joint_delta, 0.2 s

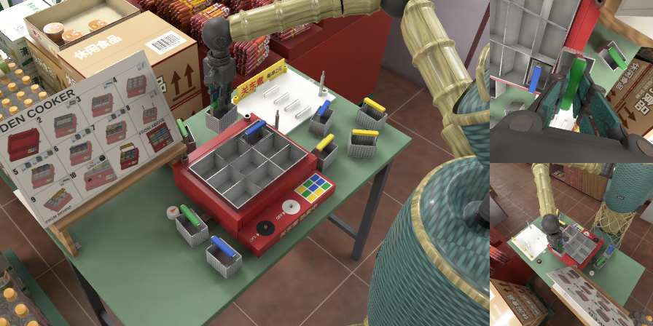R joints 118 35 58 89 -67 -76 -44, 829 -180 250, 1 0 -100, 100 -1 1, 16. Torso joints 667. Base. Camera 79 664 1233, 41 -52 -75, -79 -61 0

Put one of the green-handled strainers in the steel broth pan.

R534509497564515501601484 T499 B500500500
